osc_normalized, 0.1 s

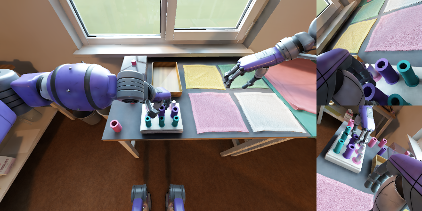R 486 -311 199, 0 0 -100, 20 98 0, 46, tips 15 17 125, 23 77 126, 6 77 125, -10 40 66. L 437 -16 102, 0 0 -100, -70 71 0, 24, tips 14 -26 124, 24 -65 126, 6 -65 126, -10 -43 56. Base. Head 0 55. Camera 182 0 493, 57 0 -82, 0 -100 0

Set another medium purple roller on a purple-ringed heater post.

[0.000, 0.000, 0.000, 0.000, 0.000, 0.000, 0.06, 0.000, 0.000, 0.000, 0.000, 0.000, 0.000, 0.000, 0.000, 0.000, 0.000, 0.000, 0.000, 0.000, 0.000, -0.024, 0.000, 0.000, 0.000, 0.82, 0.000, 0.000, 0.000, 0.000, 0.000, 0.000, 0.000, 0.000, 0.000, 0.000, 0.000, 0.000, 0.000, 0.000, 0.000, 0.000, 0.000]
